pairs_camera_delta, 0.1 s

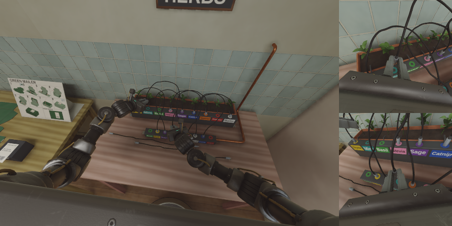R 22 86 800, -23 -27 94, 96 -23 17, 11. L -156 -78 855, 45 -27 85, 81 53 -26, 11. Base. Camera 802, 0 -63 -78

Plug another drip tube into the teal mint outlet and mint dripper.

R: position x=+0 y=+14 z=+19 rotation rx=+4.5 ry=-4.4 rz=-2.3 grip=-11 | L: position x=+0 y=+12 z=+16 rotation rx=-2.5 ry=+5.5 rz=-1.9 grip=-11 | base forward=+0 left=+0 turn_left=+0.0
